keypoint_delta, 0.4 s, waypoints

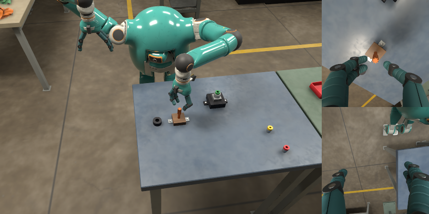R -311 659 958, 0 100 0, 100 0 5, 126, tips 0 -75 146, 12 74 147, -12 74 147. L 85 795 717, -1 100 0, 67 1 -74, 36, tips 0 27 146, 12 -26 146, -12 -26 147. Base. Camera 912, 0 75 66, 100 0 0

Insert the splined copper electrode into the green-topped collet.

R500500500 L499503500503500496497500503t500500500i500500500m500500500 B500500500
